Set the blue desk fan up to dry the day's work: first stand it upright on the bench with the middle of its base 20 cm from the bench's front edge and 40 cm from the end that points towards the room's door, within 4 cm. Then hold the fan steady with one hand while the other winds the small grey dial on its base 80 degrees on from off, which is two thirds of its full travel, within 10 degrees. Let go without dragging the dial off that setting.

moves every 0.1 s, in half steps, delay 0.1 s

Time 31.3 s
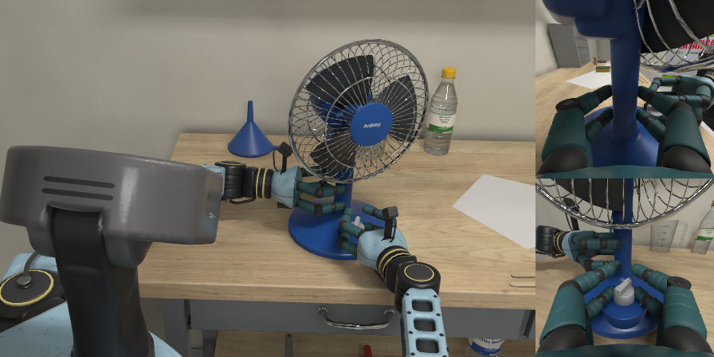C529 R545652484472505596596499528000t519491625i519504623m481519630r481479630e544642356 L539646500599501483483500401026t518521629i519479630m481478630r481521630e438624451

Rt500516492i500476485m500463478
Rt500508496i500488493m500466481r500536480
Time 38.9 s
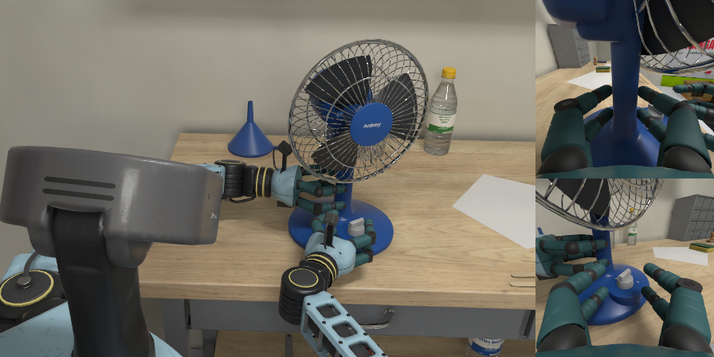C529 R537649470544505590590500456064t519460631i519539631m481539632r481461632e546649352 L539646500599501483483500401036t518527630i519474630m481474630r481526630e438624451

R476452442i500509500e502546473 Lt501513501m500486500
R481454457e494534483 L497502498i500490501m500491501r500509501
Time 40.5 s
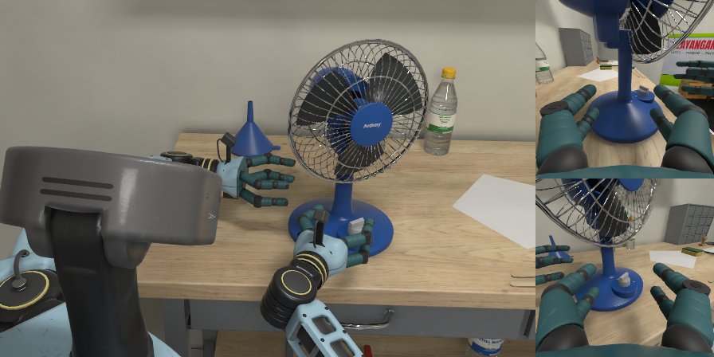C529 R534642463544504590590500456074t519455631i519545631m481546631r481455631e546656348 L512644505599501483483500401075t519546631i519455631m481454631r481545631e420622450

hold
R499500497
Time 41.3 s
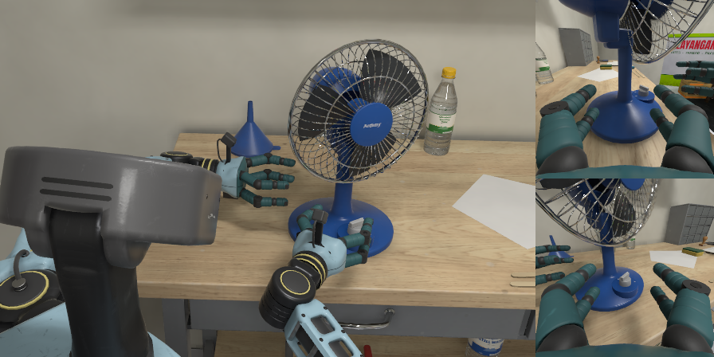C529 R534642464544504590590500456074t519455631i519545631m481546631r481455631e545656348 L512644505599501483483500401075t519546631i519455631m481454631r481545631e420622450

hold
hold
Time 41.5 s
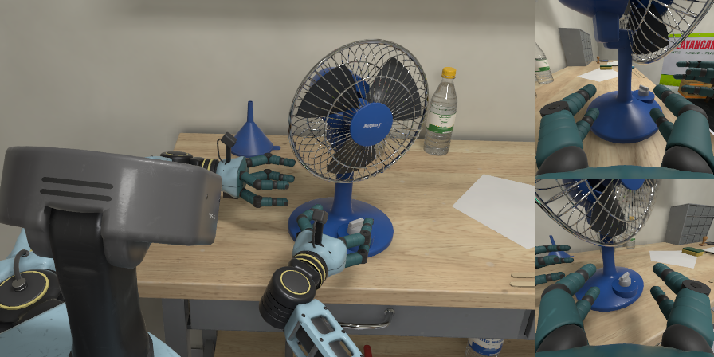C529 R534642464544504590590500456074t519455631i519545631m481546631r481455631e545656348 L512644505599501483483500401075t519546631i519455631m481454631r481545631e420622450

hold
hold
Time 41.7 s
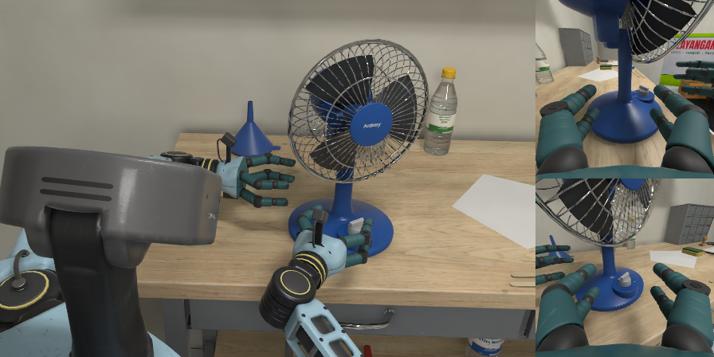C529 R534642464544504590590500456074t519455631i519545631m481546631r481455631e545656348 L512644505599501483483500401075t519546631i519455631m481454631r481545631e420622450

hold
hold
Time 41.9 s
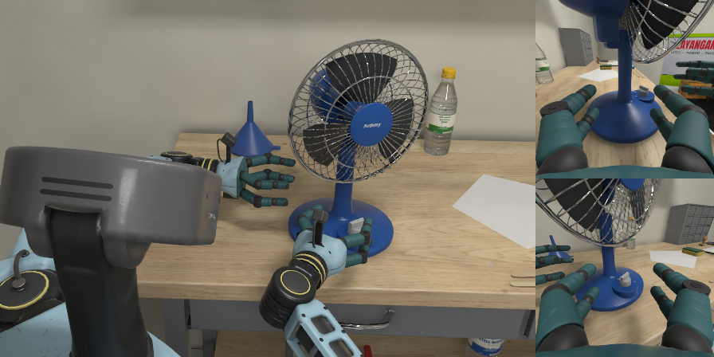C529 R534642464544504590590500456074t519455631i519545631m481546631r481455631e545656348 L512644505599501483483500401075t519546631i519455631m481454631r481545631e420622450

hold
hold
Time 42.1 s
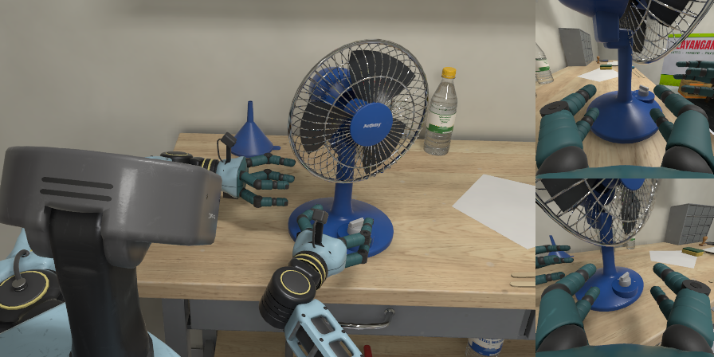C529 R534642464544504590590500456074t519455631i519545631m481546631r481455631e545656348 L512644505599501483483500401075t519546631i519455631m481454631r481545631e420622450

hold
hold
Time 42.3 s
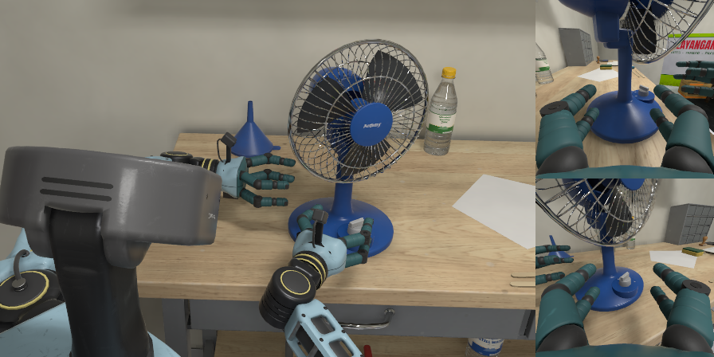C529 R534642464544504590590500456074t519455631i519545631m481546631r481455631e545656348 L512644505599501483483500401075t519546631i519455631m481454631r481545631e420622450

hold
hold
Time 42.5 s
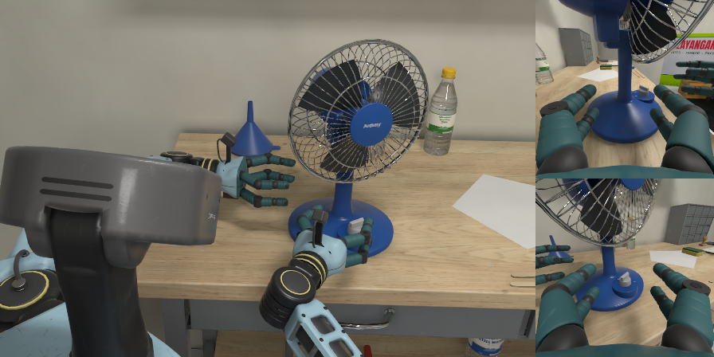C529 R534642464544504590590500456074t519455631i519545631m481546631r481455631e545656348 L512644505599501483483500401075t519546631i519455631m481454631r481545631e420622450

hold
hold
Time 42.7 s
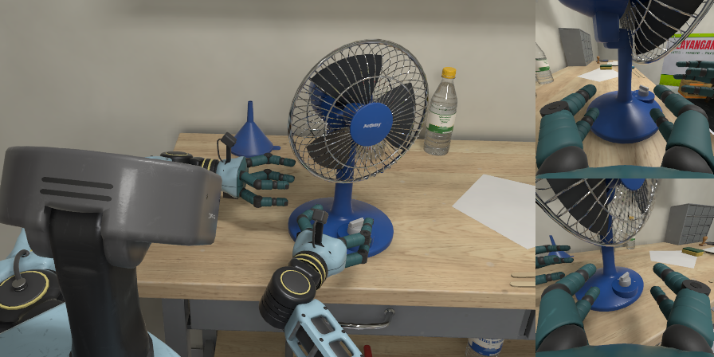C529 R534642464544504590590500456074t519455631i519545631m481546631r481455631e545656348 L512644505599501483483500401075t519546631i519455631m481454631r481545631e420622450

hold
hold
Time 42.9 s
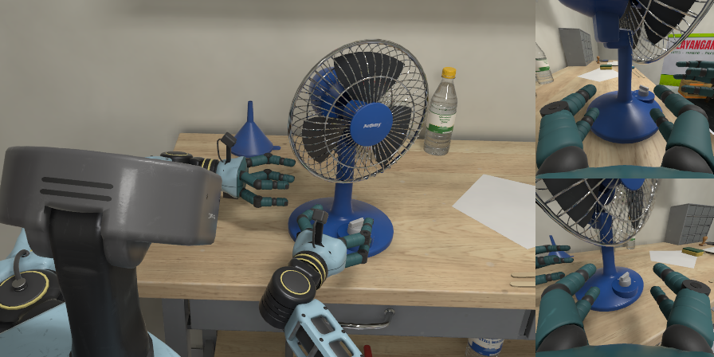C529 R534642464544504590590500456074t519455631i519545631m481546631r481455631e545656348 L512644505599501483483500401075t519546631i519455631m481454631r481545631e420622450

hold
hold
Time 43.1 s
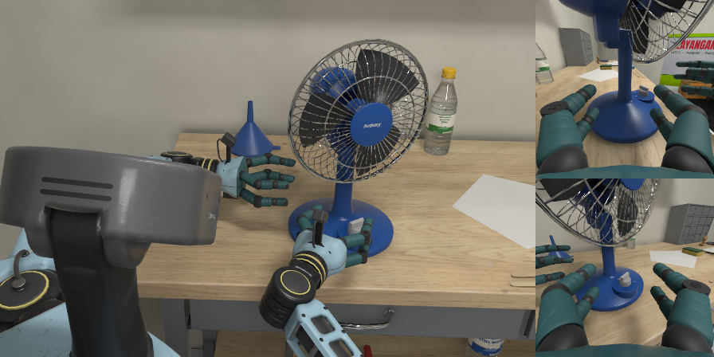C529 R534642464544504590590500456074t519455631i519545631m481546631r481455631e545656348 L512644505599501483483500401075t519546631i519455631m481454631r481545631e420622450

hold
hold
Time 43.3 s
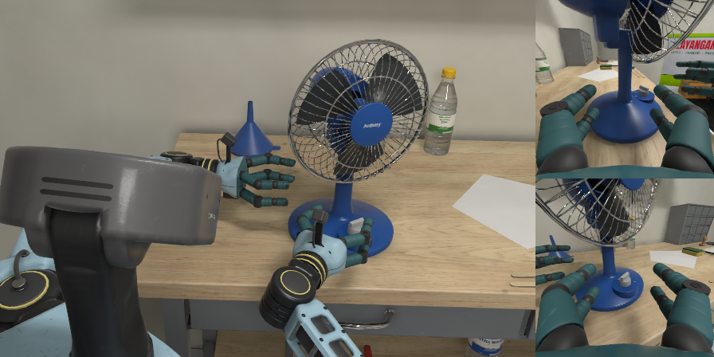C529 R534642464544504590590500456074t519455631i519545631m481546631r481455631e545656348 L512644505599501483483500401075t519546631i519455631m481454631r481545631e420622450

hold
hold
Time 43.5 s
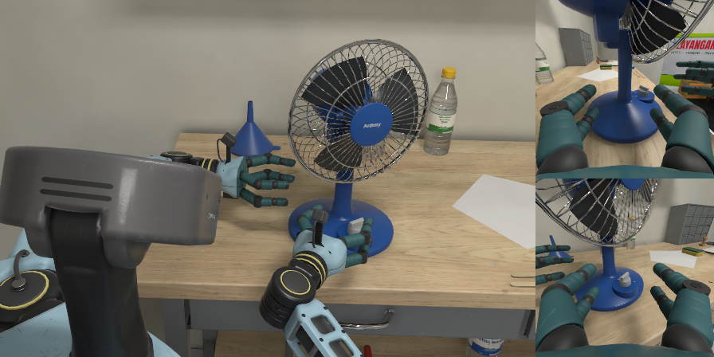C529 R534642464544504590590500456074t519455631i519545631m481546631r481455631e545656348 L512644505599501483483500401075t519546631i519455631m481454631r481545631e420622450

hold
hold
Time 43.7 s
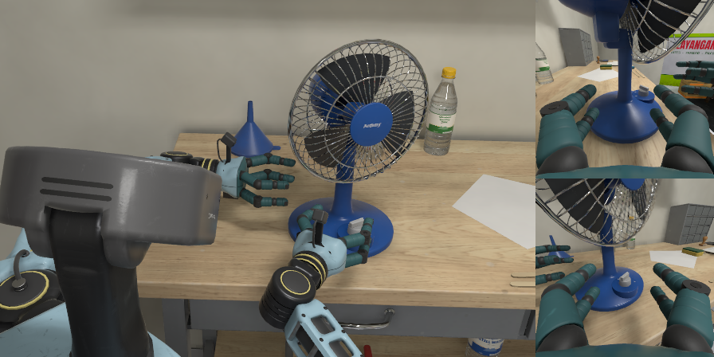C529 R534642464544504590590500456074t519455631i519545631m481546631r481455631e545656348 L512644505599501483483500401075t519546631i519455631m481454631r481545631e420622450

hold
hold
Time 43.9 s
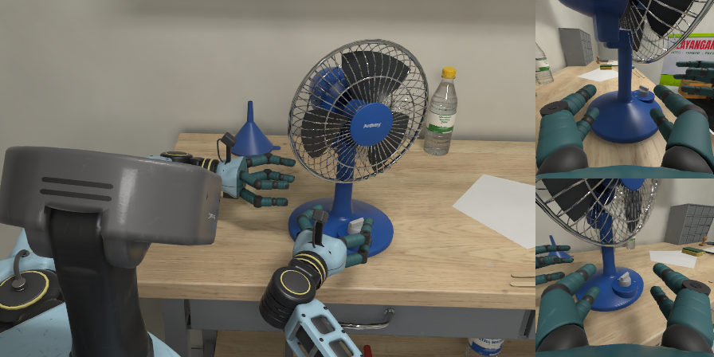C529 R534642464544504590590500456074t519455631i519545631m481546631r481455631e545656348 L512644505599501483483500401075t519546631i519455631m481454631r481545631e420622450

hold
hold
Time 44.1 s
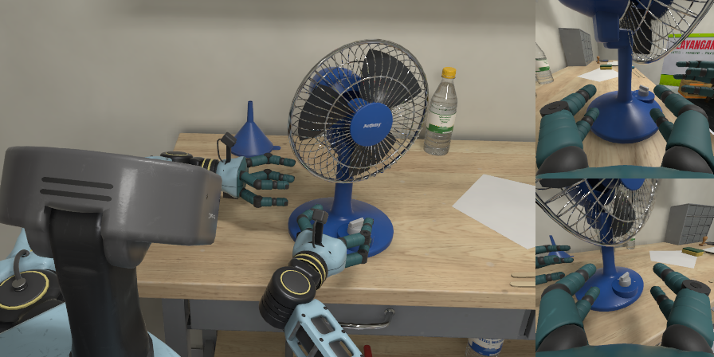C529 R534642464544504590590500456074t519455631i519545631m481546631r481455631e545656348 L512644505599501483483500401075t519546631i519455631m481454631r481545631e420622450

hold
hold
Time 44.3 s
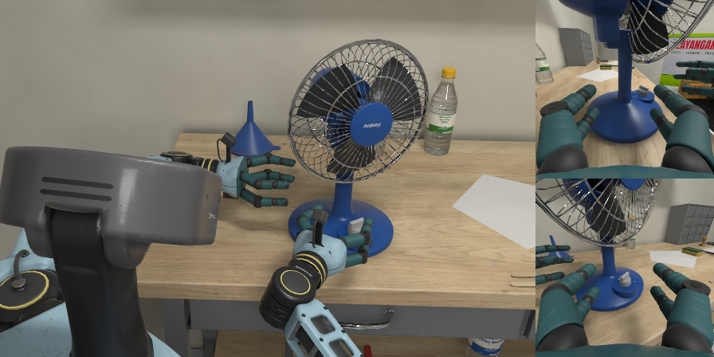C529 R534642464544504590590500456074t519455631i519545631m481546631r481455631e545656348 L512644505599501483483500401075t519546631i519455631m481454631r481545631e420622450

hold
hold
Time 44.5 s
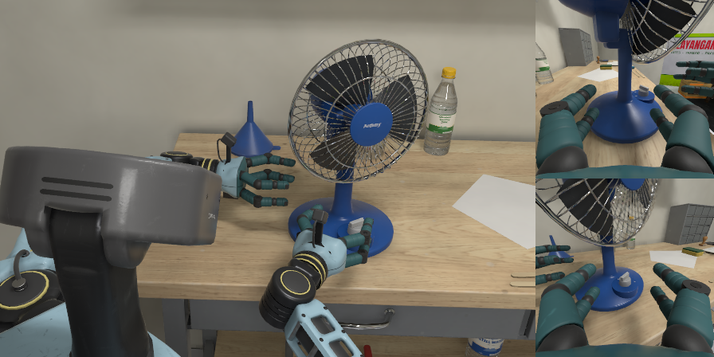C529 R534642464544504590590500456074t519455631i519545631m481546631r481455631e545656348 L512644505599501483483500401075t519546631i519455631m481454631r481545631e420622450

hold
hold
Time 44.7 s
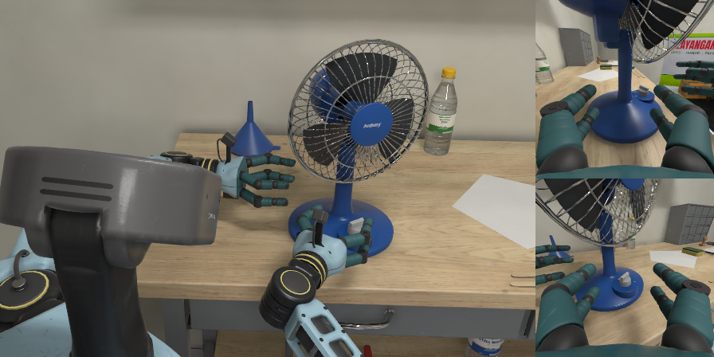C529 R534642464544504590590500456074t519455631i519545631m481546631r481455631e545656348 L512644505599501483483500401075t519546631i519455631m481454631r481545631e420622450

hold
hold
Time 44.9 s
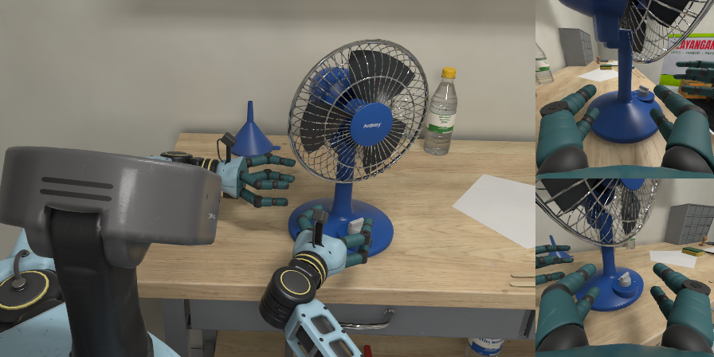C529 R534642464544504590590500456074t519455631i519545631m481546631r481455631e545656348 L512644505599501483483500401075t519546631i519455631m481454631r481545631e420622450

hold
hold
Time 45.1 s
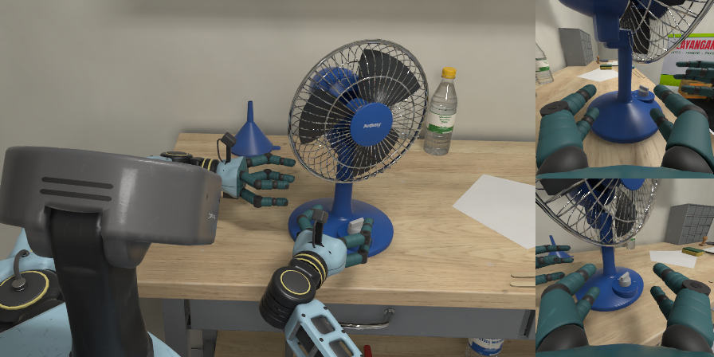C529 R534642464544504590590500456074t519455631i519545631m481546631r481455631e545656348 L512644505599501483483500401075t519546631i519455631m481454631r481545631e420622450

done
